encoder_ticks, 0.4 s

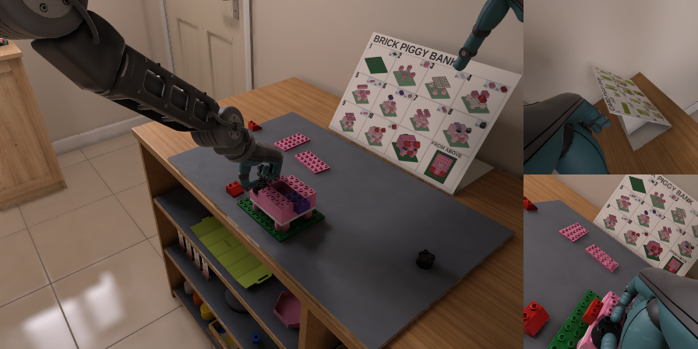R joints 45 58 -128 115 -7 -10 27, 103 -165 78, -3 2 -100, -4 100 2, 8, tips 18 31 106, 18 63 108, 6 44 63, -10 43 56. L joints 66 21 -81 115 32 -98 85, 459 -29 406, 0 0 -100, -100 0 0, 96, tips 15 12 123, 21 -106 124, 4 -106 125, -13 -107 122. Torso joints 605. Base. Camera 680 -590 614, -66 49 -58, 60 80 -1
2557,2708,587,3351,1973,1931,2357,8,18,31,106,18,63,108,6,44,63,-10,43,56,2799,2284,1128,3354,2415,935,3013,96,15,12,123,21,-106,124,4,-106,125,-13,-107,122,605,0,0,2048

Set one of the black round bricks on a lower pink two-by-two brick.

2579,2720,570,3375,1981,1922,2349,15,17,25,107,17,68,108,6,44,63,-10,42,57,2799,2284,1128,3355,2415,935,3013,96,15,12,123,21,-106,124,4,-106,125,-13,-107,122,605,0,0,2048
